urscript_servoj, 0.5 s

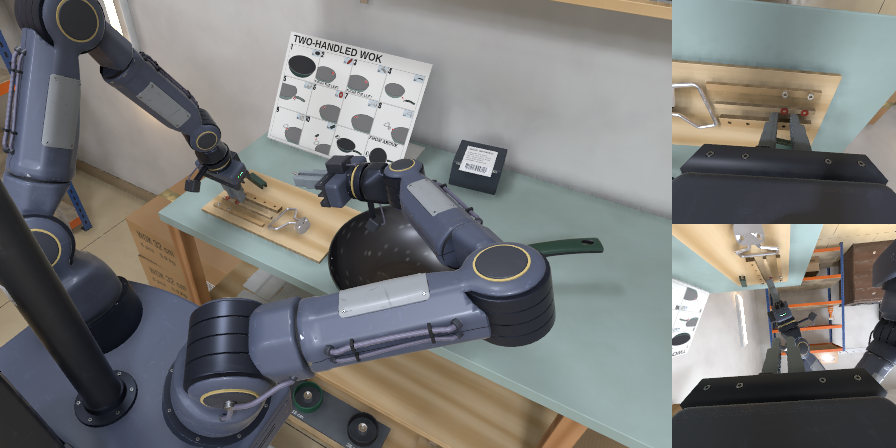R joints 53 55 68 106 4 44 -91, 449 -53 195, 1 95 -31, -100 1 0, 8. L joints -23 37 -22 113 -27 17 28, 487 171 38, 31 -1 -95, 2 100 0, 17. Torso joints 529. Base. Camera -159 -480 746, 64 37 -67, 50 -86 0
servoj([0.9224, 0.9537, 1.1900, 1.8513, 0.0697, 0.7638, -1.5934]) # right
rq_move(236) # right
servoj([-0.3989, 0.6487, -0.3824, 1.9749, -0.4767, 0.3012, 0.4829]) # left
rq_move(216) # left
set_torso([0.529])
set_base([0.000, 0.000, 0.0000])

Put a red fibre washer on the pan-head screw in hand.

rq_move(240) # right
servoj([-0.3970, 0.6670, -0.3868, 1.9740, -0.4776, 0.2827, 0.4868]) # left
